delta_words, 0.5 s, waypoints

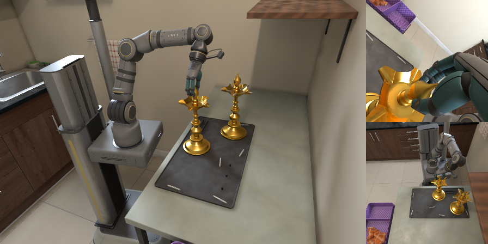R 22 385 811, 0 100 0, -53 0 -85, 24, tips 11 21 104, 19 58 105, 6 57 105. Base. Camera 660, -3 54 84, 100 6 0

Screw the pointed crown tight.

R right 1 near 1 ccw 40 open 6t500496500i500503500m500503500
